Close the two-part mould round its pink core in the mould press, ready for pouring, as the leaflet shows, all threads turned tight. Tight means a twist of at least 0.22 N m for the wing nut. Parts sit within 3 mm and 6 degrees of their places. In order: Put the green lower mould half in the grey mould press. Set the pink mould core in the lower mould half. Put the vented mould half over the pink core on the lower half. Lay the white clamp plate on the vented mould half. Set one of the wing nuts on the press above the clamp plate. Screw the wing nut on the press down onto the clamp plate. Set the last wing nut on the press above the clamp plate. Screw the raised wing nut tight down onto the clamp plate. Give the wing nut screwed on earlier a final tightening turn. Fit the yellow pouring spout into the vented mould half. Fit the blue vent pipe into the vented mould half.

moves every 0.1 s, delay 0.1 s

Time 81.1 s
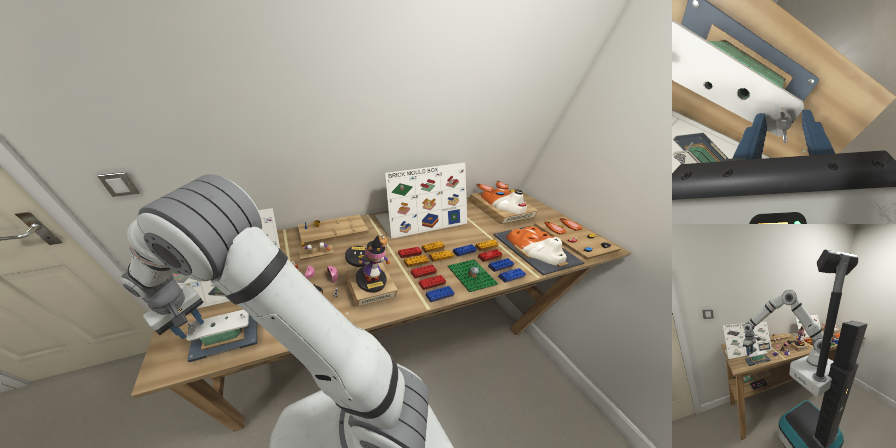C539 R396662327500600501440501420040e462544298

R494499513
R491499524500499500500
R498499528500498501500
R511499523500498501500
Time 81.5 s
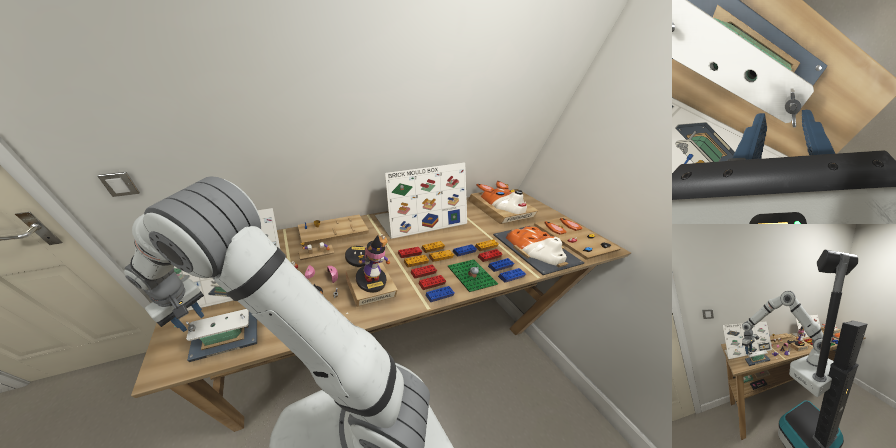C539 R394662334500600501441501419040e461546300

R524499510
R530500497500499500500
R526500482500498500500
R517500474500498499500
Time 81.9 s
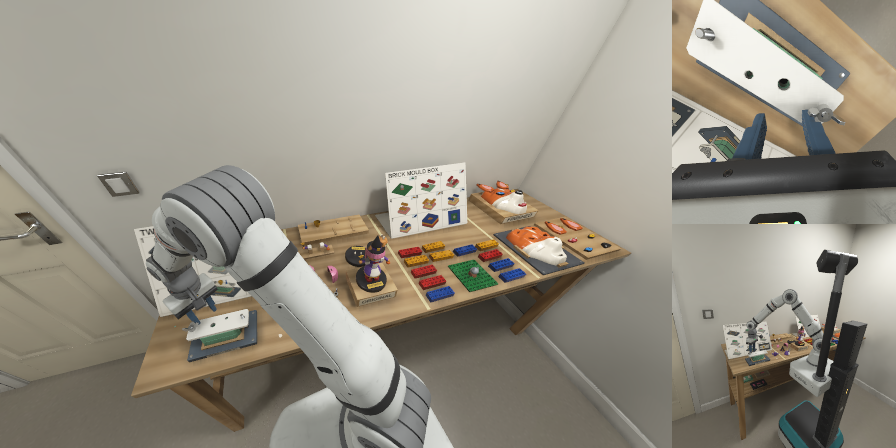C539 R403662336499600500442500418040e465543302

R500500474500498499500
R484500480
R473500492500498500500
R469500506500498500500
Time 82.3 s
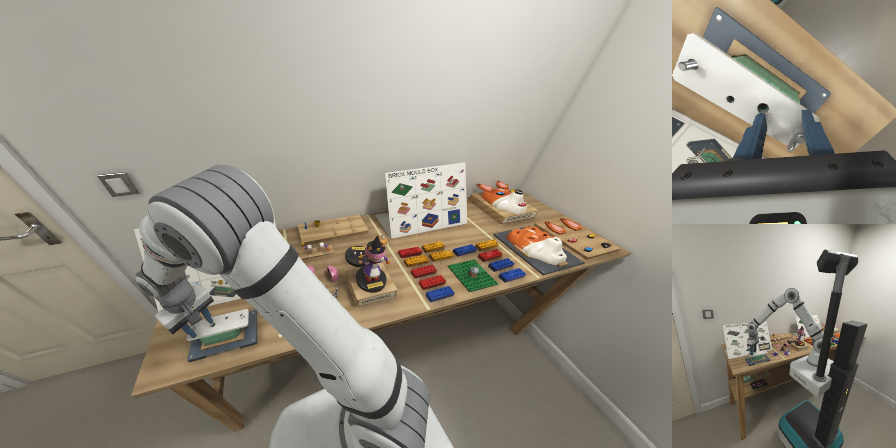C539 R401662327500600501444501417039e466541298

R475500519500498500500
R486500527
R504500526500499501500
R518500519500498501500
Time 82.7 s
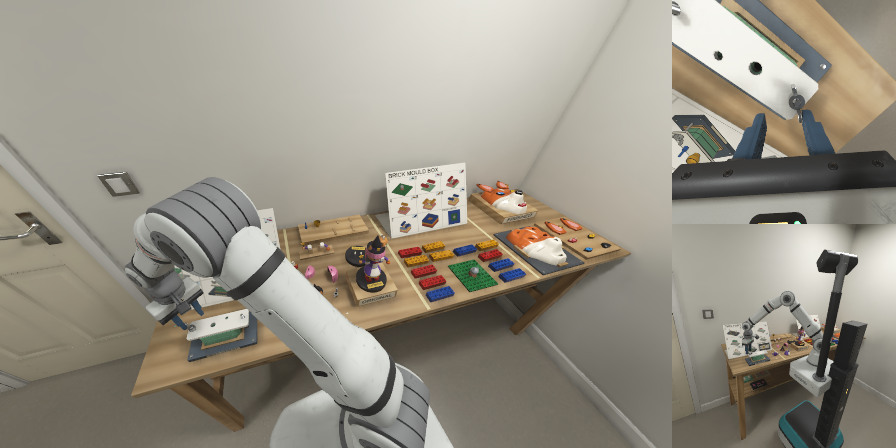C539 R393662335500600501446501416040e460547301

R528500505
R530500491500498500500
R522500478
R510500473500498499500
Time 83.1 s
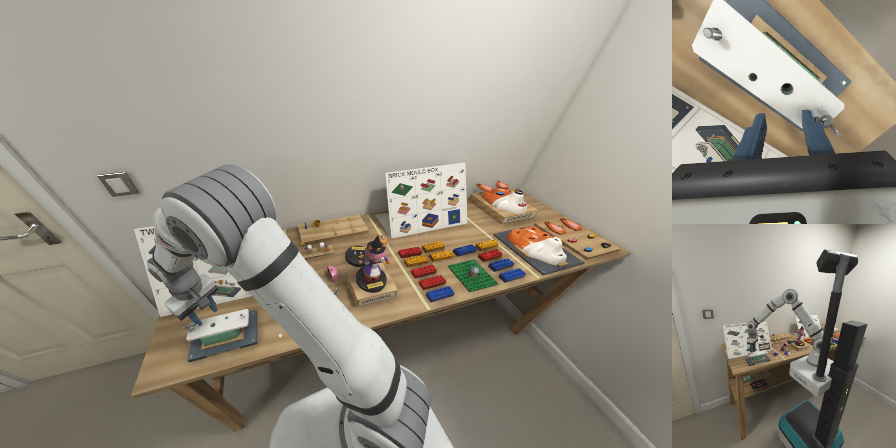C539 R404662335499600500449500414040e466543302

R492500476
R479500484500498500500
R471500498
R470500512500498500500
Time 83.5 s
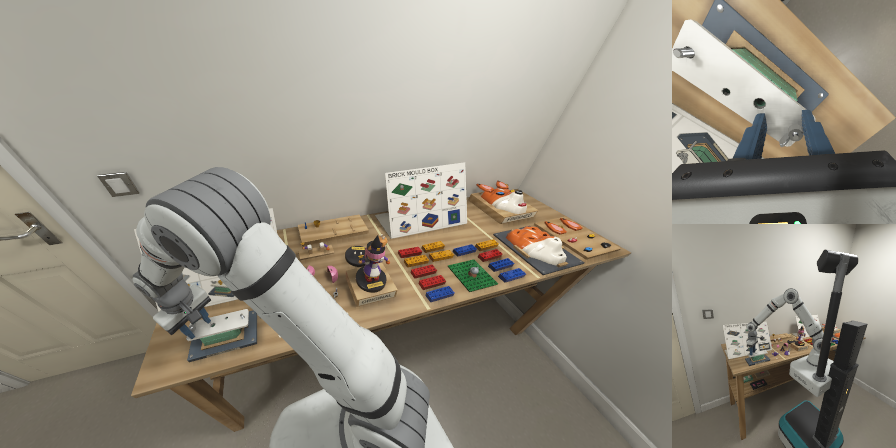C539 R399662327500600501451501413039e465542298

R479500523
R493500527500498500500
R511499523
R523500514500499501500
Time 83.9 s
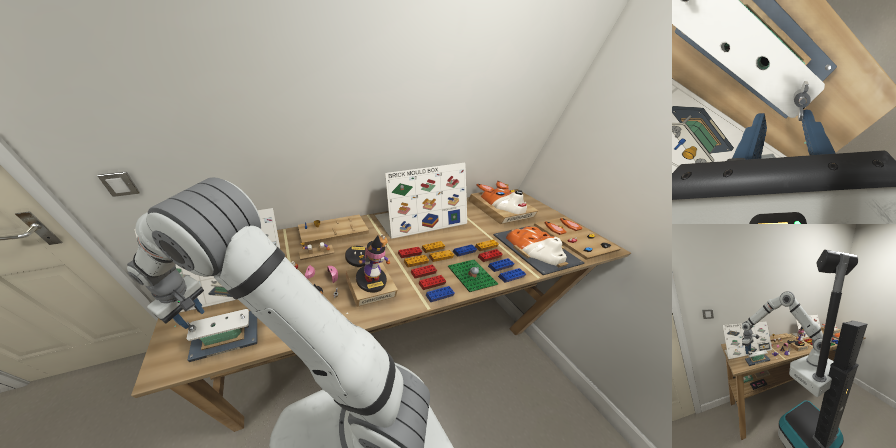C539 R393662336500600501453501412040e460547302

R530500499500499500500
R529500486500498500500
R517500476
R503500473500498500500
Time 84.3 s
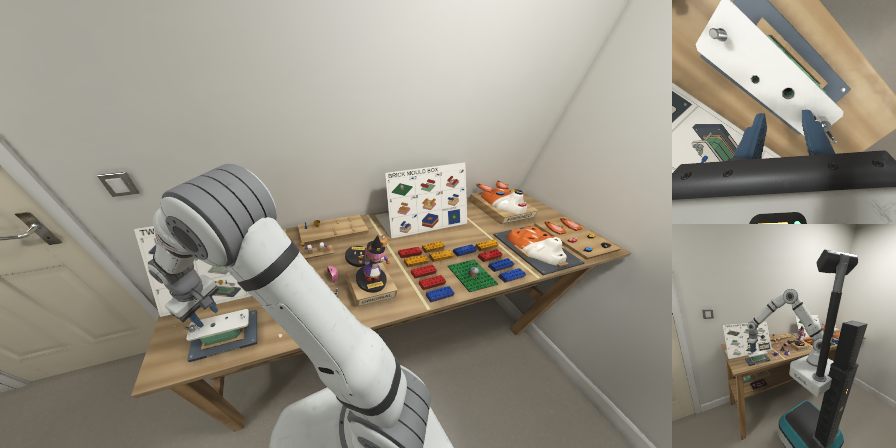C539 R404663335499600501454500411040e466543302

R485500479500498499500
R474500489500498499500
R469500504500498500500
R472500516
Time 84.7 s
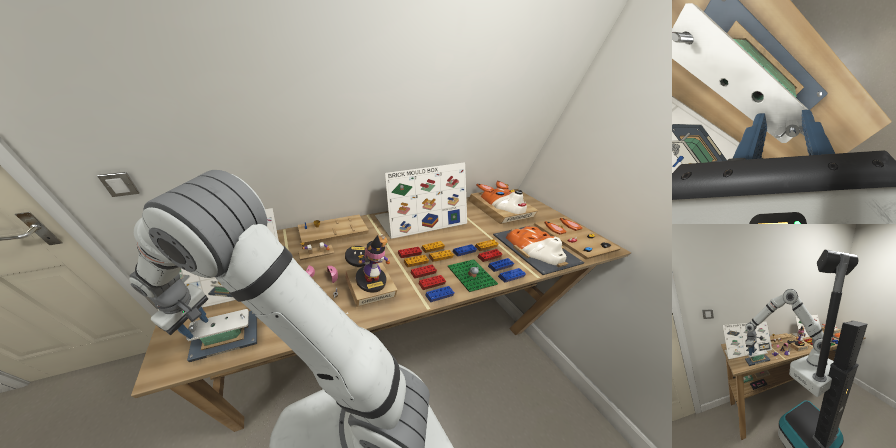C539 R398663328500600501457501410040e464543298

R485500525499499500500
R501501527499498500500
R517500520
R527500508501498501500
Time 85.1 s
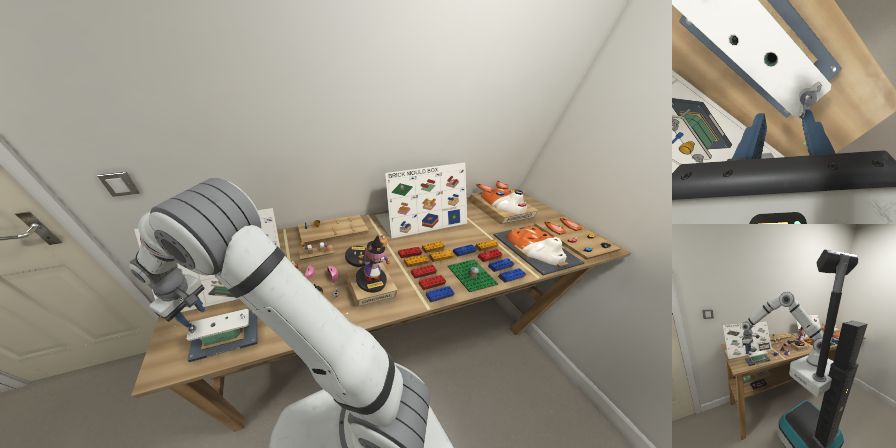C539 R394663337500600500459500409040e460548303

R530499493
R525500481
R511500474500498499500
R495500475
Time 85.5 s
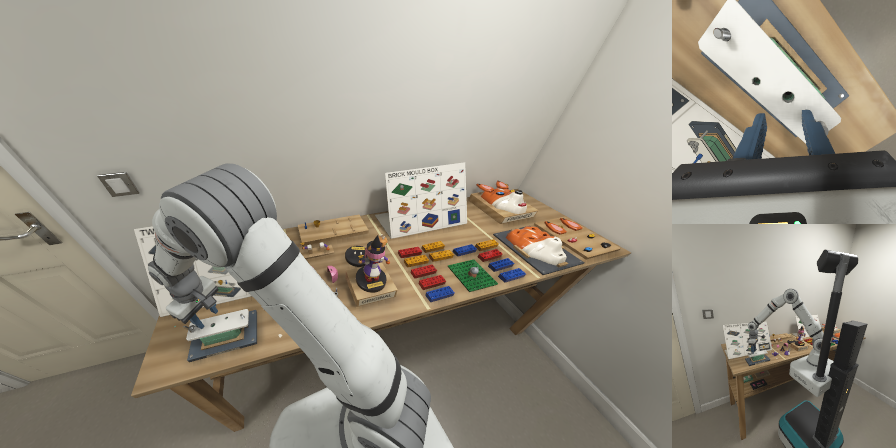C539 R404663334499600501460501408040e466542301

R480500486500498500500
R473500497
R480500503499499500500
R490500502
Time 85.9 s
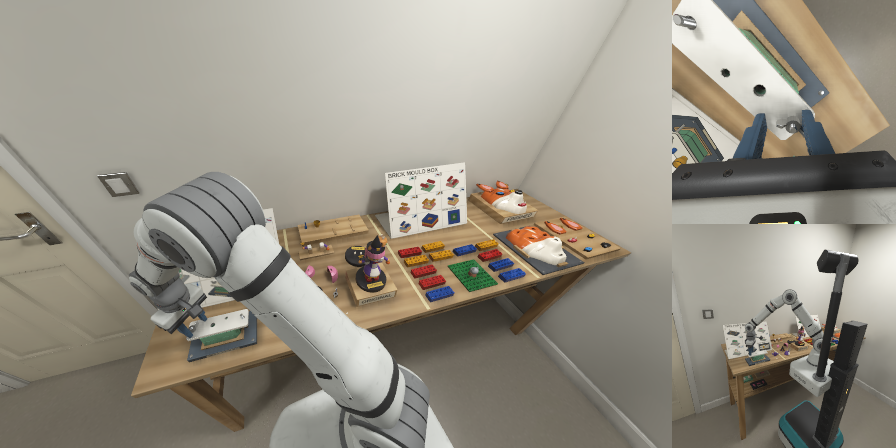C539 R397663329500600501462501407040e463544299

hold
hold
R500497500
R501493501
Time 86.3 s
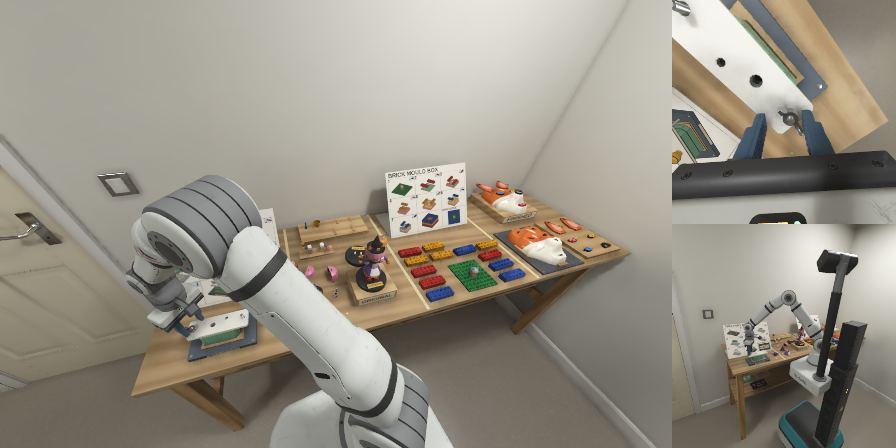C539 R396663329500600500463500407040e462545299

R506486502
R513481505500501500500
R530481511500502500500
R548485517500503500500
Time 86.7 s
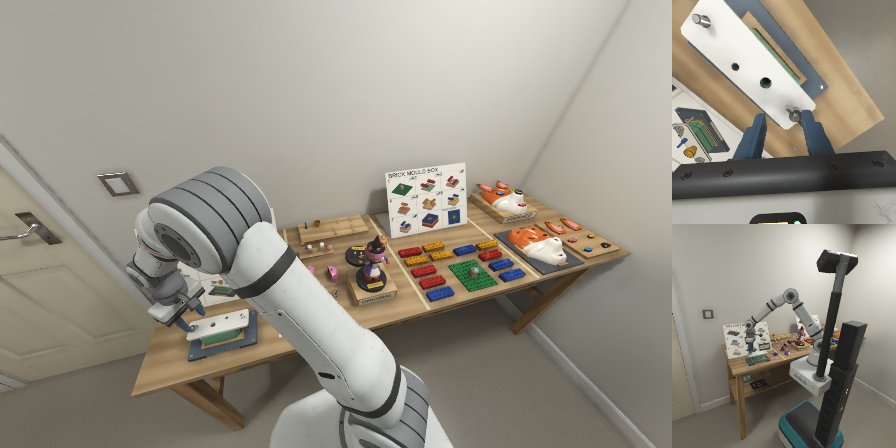C539 R399657331500600500462500408040e465542299

R558488520500503500500
R560489521500503500500
R561492521
R562495521500503499500
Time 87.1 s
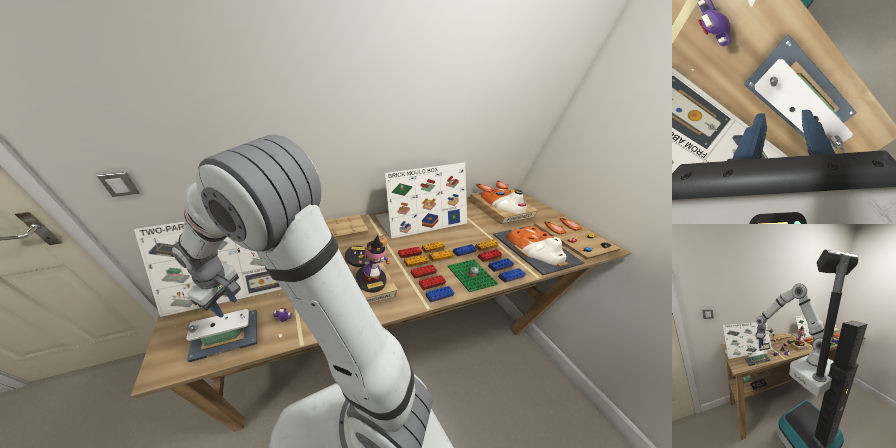C539 R423652339499600500458500409040e480533299

R562498521500506499500
R561502520500510499500
R561506520500515499500
R561508521501519499500
